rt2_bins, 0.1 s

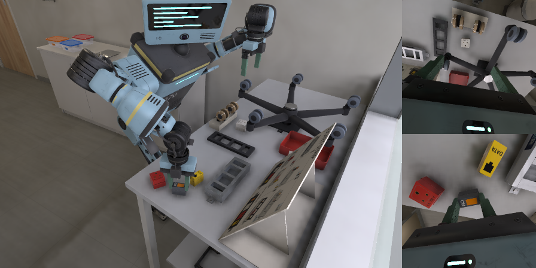R 484 -413 39, -1 -1 -100, 89 46 -1, 44. L 451 102 298, -1 0 -100, 0 100 0, 110. Base. Camera 893 -856 681, -48 66 -58, 80 60 2

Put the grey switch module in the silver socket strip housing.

0 130 129 142 128 127 125 177 128 128 128 128 128 128 0 128 128 128
